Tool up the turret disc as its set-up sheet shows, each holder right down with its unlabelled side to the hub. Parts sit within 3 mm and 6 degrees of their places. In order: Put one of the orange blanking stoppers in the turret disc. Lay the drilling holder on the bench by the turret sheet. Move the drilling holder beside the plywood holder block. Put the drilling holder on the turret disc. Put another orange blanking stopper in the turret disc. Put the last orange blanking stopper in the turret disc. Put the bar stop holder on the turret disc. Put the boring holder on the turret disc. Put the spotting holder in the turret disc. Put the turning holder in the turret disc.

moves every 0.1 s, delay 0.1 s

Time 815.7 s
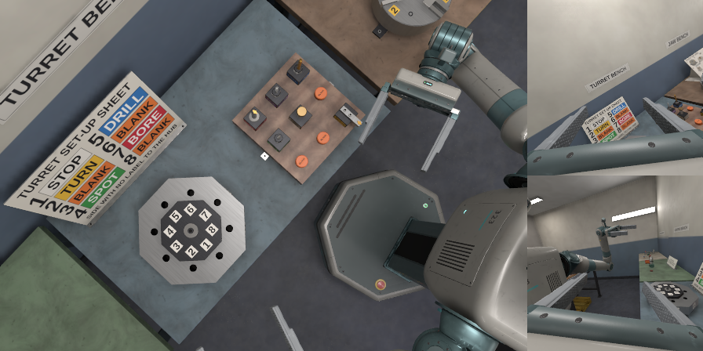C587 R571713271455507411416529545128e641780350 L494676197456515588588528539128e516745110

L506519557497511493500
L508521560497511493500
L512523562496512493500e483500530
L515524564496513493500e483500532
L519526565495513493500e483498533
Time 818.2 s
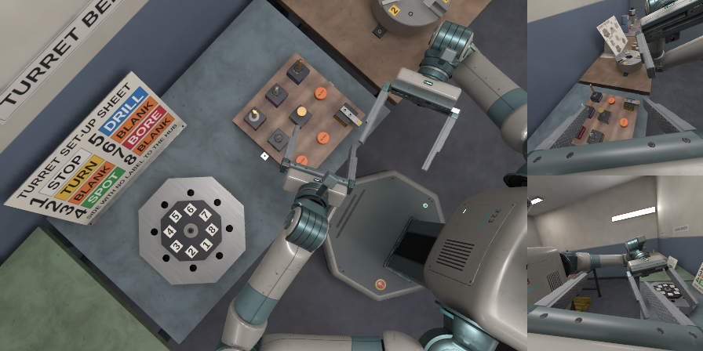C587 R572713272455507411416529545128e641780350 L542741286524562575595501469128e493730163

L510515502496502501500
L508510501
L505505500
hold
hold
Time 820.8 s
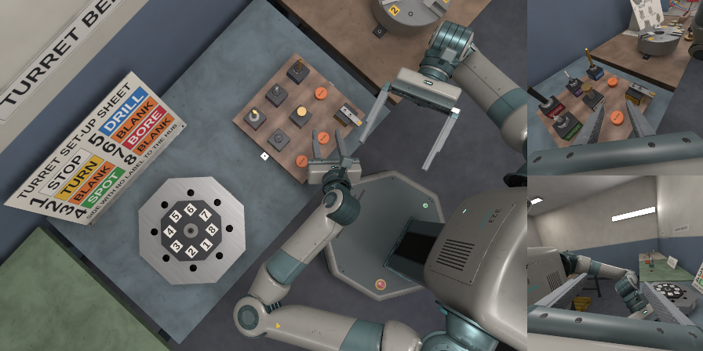C587 R572713272455507411416529545128e641780350 L548781296497565576600499504051e503758178

hold
hold
hold
hold
L501506499
L500513499
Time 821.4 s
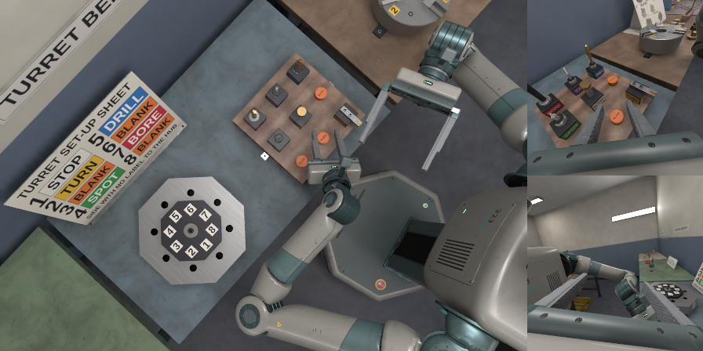C587 R572713272455507411416529545128e641780350 L548783296497565576600499505051e504760178

L500519498500499501500
L500520498
L501516498
L501511499500500500500
hold
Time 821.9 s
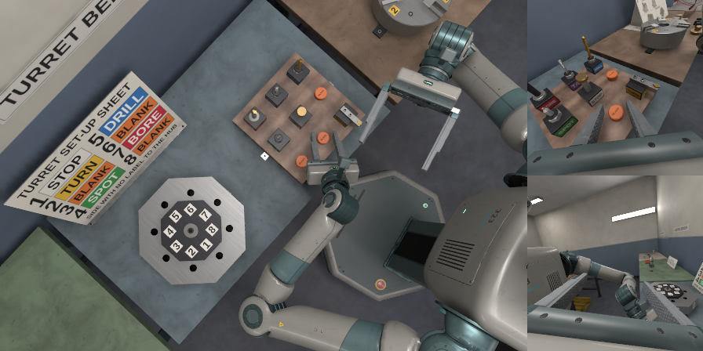C587 R572713272455507411416529545128e641780350 L548789296496566575600500505051e506764176

hold
hold
L500500499500500500460
L501500499500500500460
L501500499500500500460
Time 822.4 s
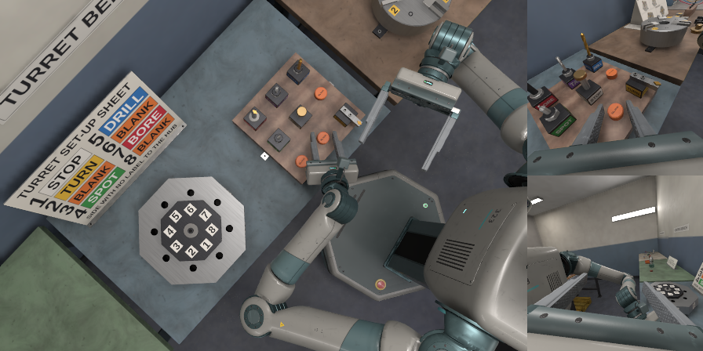C587 R572713272455507411416529545128e641780350 L548791296496566575600500505049e507765175

L501499499500500500490
L501498499500500500490
L500491499500500500490
L500482499
L499471499e489481508
L497463497e486475507
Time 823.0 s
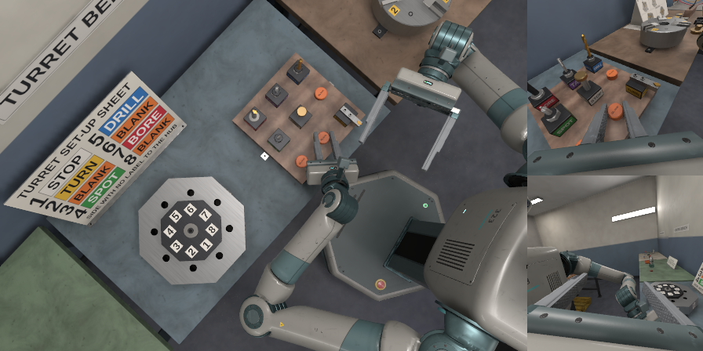C587 R572713272455507411416529545128e641780350 L548789296496566575600500505034e506764176

L486463493e483470496
L473467487
L457474480
L445480475
L437485472e488468441
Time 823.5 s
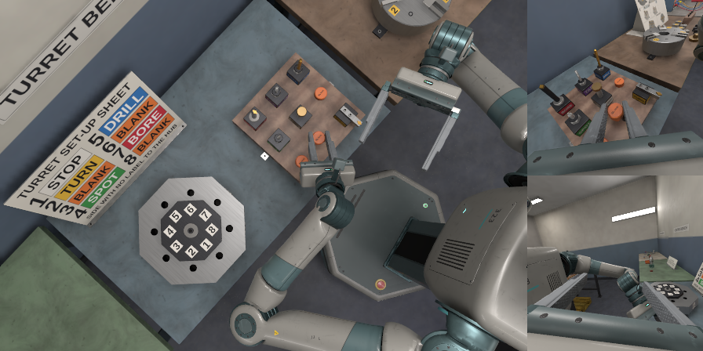C587 R572713272455507411416529545128e641780350 L541776293496566575600500505034e500753173

L434489471e492469440
L432491471e496471443
L432492471e499473447
L432493471e501474453
L432493471e502475458
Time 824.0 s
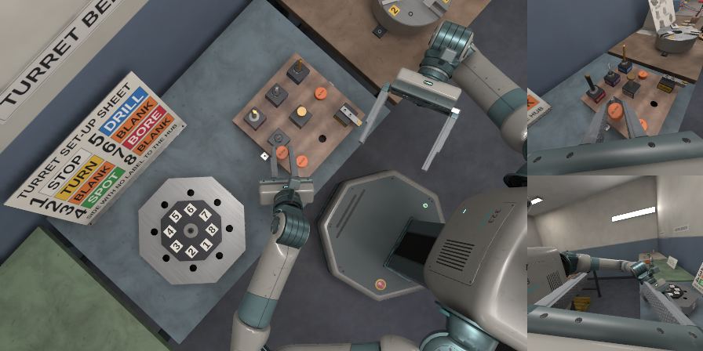C587 R572713272455507411416529545128e641780350 L515772282496566575600500505034e498741150

L432493470
L432493470
L432493471
L432493471
L432494471
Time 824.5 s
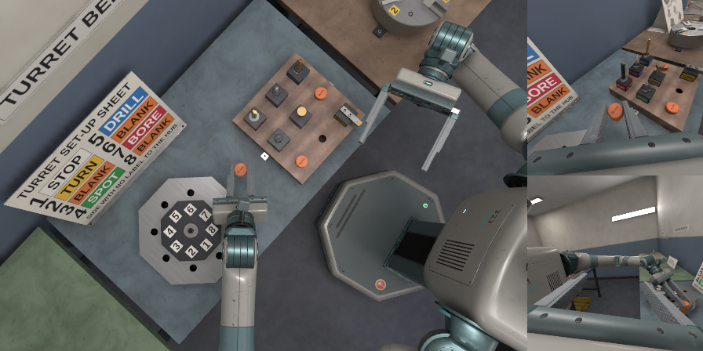C587 R572713272455507411416529545128e641780350 L487770270497566575600499505034e499733135

L433496471
L437501473
L444506476
L459513482
L474516488
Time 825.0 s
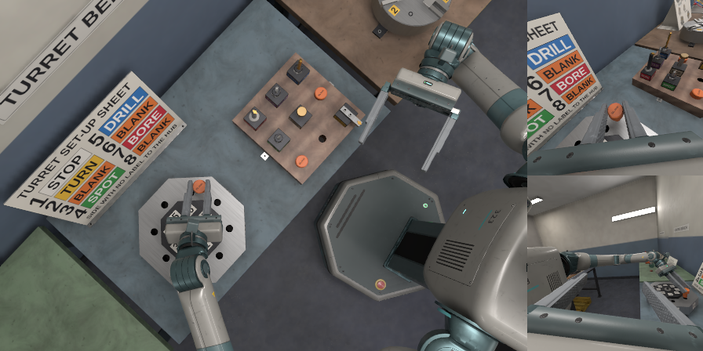C587 R571713272455507411416529545128e641780350 L461770259497566575600499505034e500731131

L487514494
L495511497
hold
hold
hold
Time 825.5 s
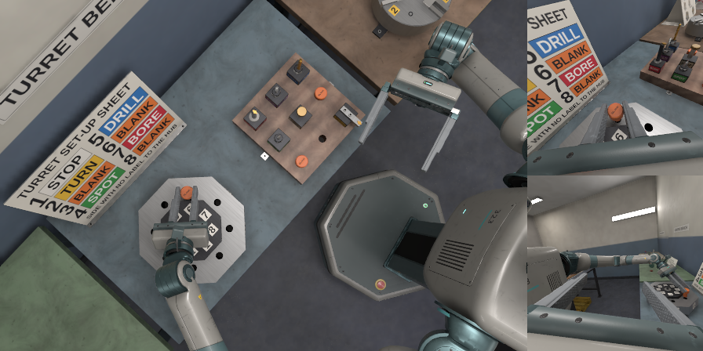C587 R571713271455507411416529545128e641780350 L454775255496566575600500505034e500733131

hold
L501503500
L501507501
L501511501
L501513501
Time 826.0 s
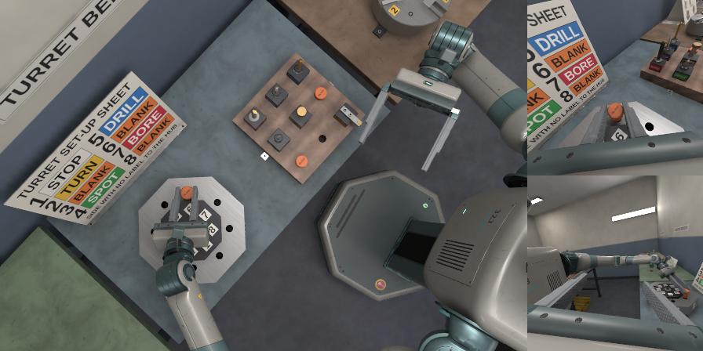C587 R571713272455507411416529545128e641780350 L454777256496566575600500506034e500734132

L502515500
L502518500
L501523499
L501524500
L501528500
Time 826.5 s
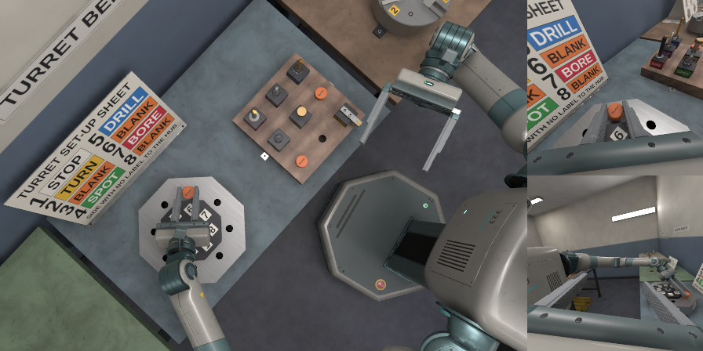C587 R572713271455507411416529545128e641780350 L454781256496565576600500506034e501737132

L501530500e501509505
L501530500
L501527499
L501517499
L501506499
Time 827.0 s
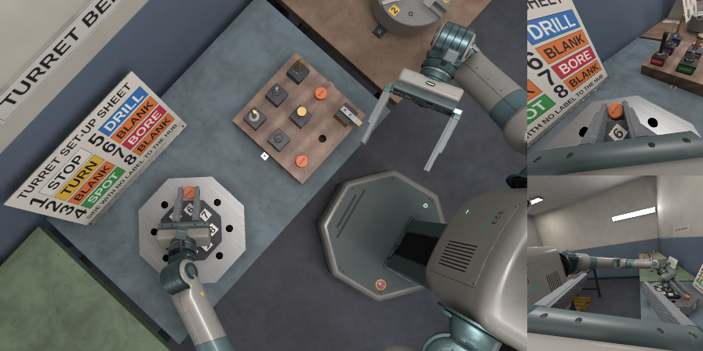C587 R573712271455507411415529545128e641780350 L454785256496563577600500505034e502739132

L501503499
hold
hold
hold
hold
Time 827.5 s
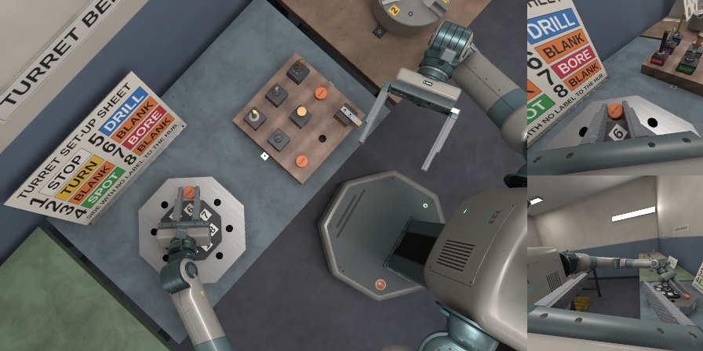C587 R572713272455507411416530545128e641781350 L454785256496564576600500505034e501738132

hold
L501502500498500500516
L501501500
L501497501
L502494500
L502490499
